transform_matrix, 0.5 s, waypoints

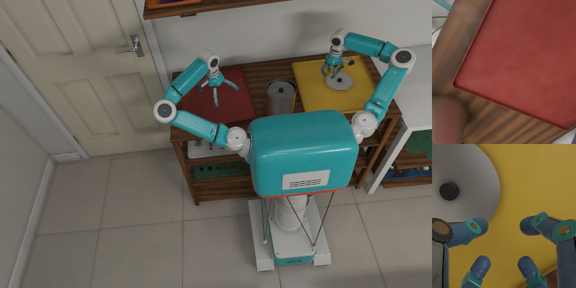R 491 -270 111, 0 0 -100, 1 100 0, 43, tips 0 -28 123, 28 0 123, 0 29 123, -28 0 123. L 363 319 208, 12 -10 -99, 18 98 -8, 126, tips 0 90 112, 89 0 112, 0 -90 112, -90 0 112. Base. Camera -740 289 1267, 60 5 -80, -6 -99 -11
right matrix: -1.000 0.008 0.005 0.491 0.008 1.000 0.001 -0.270 -0.005 0.001 -1.000 0.111; gripper: 0.043; thumb: 0.000 -0.028 0.123; index: 0.028 0.000 0.123; middle: 0.000 0.029 0.123; ring: -0.028 0.000 0.123
left matrix: -0.977 0.176 0.116 0.363 0.164 0.981 -0.104 0.319 -0.133 -0.083 -0.988 0.208; gripper: 0.126; thumb: 0.000 0.090 0.112; index: 0.089 0.000 0.112; middle: 0.000 -0.090 0.112; ring: -0.090 0.000 0.112
base: 0.000 0.000 0.000

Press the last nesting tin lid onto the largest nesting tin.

right matrix: -1.000 0.008 0.000 0.527 0.008 1.000 -0.006 -0.345 0.000 -0.006 -1.000 0.074; thumb: 0.000 -0.029 0.123
left matrix: -0.978 0.176 0.116 0.362 0.164 0.981 -0.104 0.318 -0.132 -0.082 -0.988 0.208; thumb: 0.000 0.090 0.111; index: 0.090 0.000 0.113; ring: -0.090 0.000 0.111
